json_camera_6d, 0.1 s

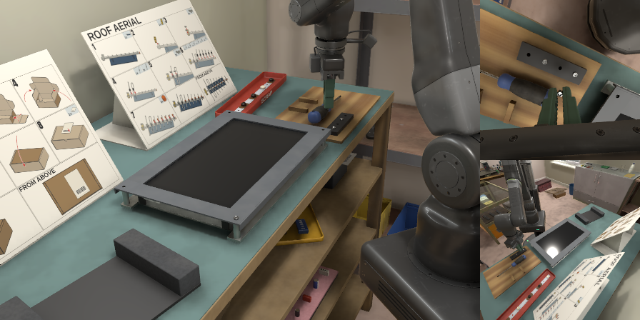R 208 -137 1260, 4 88 46, -1 47 -89, 7. Base. Camera 549, -4 -88 -47
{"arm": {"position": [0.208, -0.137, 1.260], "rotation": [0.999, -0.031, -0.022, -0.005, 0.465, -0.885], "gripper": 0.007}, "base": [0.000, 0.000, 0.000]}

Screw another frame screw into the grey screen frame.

{"arm": {"position": [0.164, -0.154, 1.256], "rotation": [0.904, -0.229, 0.361, 0.426, 0.405, -0.809], "gripper": 0.005}, "base": [0.000, 0.000, 0.000]}
